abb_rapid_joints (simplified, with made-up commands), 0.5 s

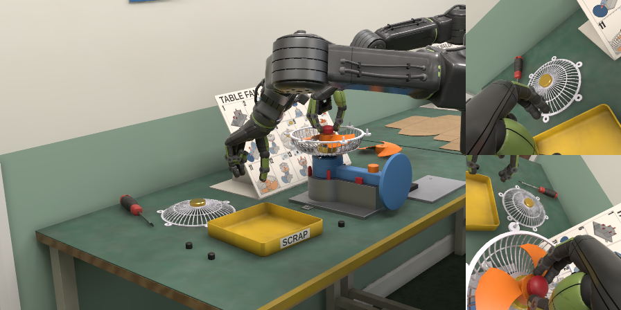R joints 100 28 -99 100 75 -54 39, 509 0 194, 0 -1 -100, 75 66 -1, 22, tips 16 29 124, 24 66 126, 5 65 125, -10 42 57, -21 41 51. L joints 110 58 -123 109 59 -50 66, 529 274 135, 0 -1 -100, -100 -1 0, 54, tips 15 -12 124, 24 -81 125, 6 -81 125, -10 -41 66, -21 -39 59. Torso joints 414. Base. Camera -455 1348 557, 67 -70 -25, -73 -68 -5
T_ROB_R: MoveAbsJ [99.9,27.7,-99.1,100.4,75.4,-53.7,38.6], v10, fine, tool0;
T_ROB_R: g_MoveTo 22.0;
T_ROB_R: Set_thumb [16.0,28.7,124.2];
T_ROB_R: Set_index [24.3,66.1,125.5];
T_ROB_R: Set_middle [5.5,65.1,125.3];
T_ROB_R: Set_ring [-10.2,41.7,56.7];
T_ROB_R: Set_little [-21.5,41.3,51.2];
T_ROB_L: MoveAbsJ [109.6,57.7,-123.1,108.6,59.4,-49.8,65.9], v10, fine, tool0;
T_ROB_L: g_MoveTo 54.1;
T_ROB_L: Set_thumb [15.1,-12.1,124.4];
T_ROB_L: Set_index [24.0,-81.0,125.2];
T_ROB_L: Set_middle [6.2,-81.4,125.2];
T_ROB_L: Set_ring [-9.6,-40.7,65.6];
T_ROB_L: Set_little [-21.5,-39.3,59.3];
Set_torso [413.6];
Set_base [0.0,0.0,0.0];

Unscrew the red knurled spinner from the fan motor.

T_ROB_R: MoveAbsJ [91.3,25.2,-88.7,81.1,110.7,-60.9,-34.8], v200, fine, tool0;
T_ROB_R: g_MoveTo 6.9;
T_ROB_R: Set_thumb [14.0,43.7,120.1];
T_ROB_R: Set_index [23.0,57.7,123.1];
T_ROB_R: Set_middle [6.3,57.5,123.1];
T_ROB_R: Set_ring [-10.5,41.9,56.4];
T_ROB_R: Set_little [-20.9,40.8,51.7];
T_ROB_L: MoveAbsJ [109.5,57.7,-123.1,108.6,59.2,-49.7,66.0], v10, fine, tool0;
T_ROB_L: g_MoveTo 54.2;
T_ROB_L: Set_thumb [15.2,-11.5,124.3];
T_ROB_L: Set_index [24.2,-81.8,125.2];
T_ROB_L: Set_middle [6.2,-81.2,125.2];
T_ROB_L: Set_ring [-9.6,-40.7,65.5];
T_ROB_L: Set_little [-21.4,-39.1,59.3];
Set_torso [414.4];
Set_base [-0.1,0.1,0.0];
